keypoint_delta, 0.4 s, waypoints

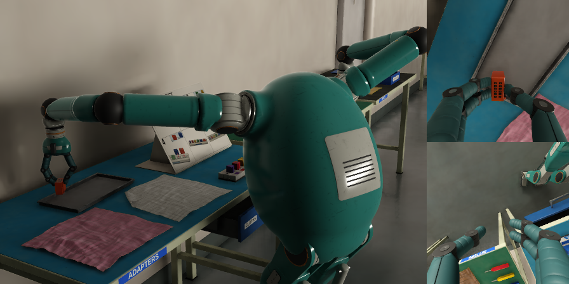R 500 501 2093, 0 100 -1, -80 0 -60, 40, tips 0 -29 145, 12 28 146, -12 28 146. L -509 601 1676, 0 100 0, 100 0 -2, 18, tips 0 18 145, 12 -18 146, -12 -17 146. Base. Camera 1481, 0 28 96, 100 2 0

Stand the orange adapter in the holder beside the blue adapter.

R499500501499500495506500501t500500500i500500500m500500500 L500474500486500500514500499t500492497i500505498m500506498 B500500500
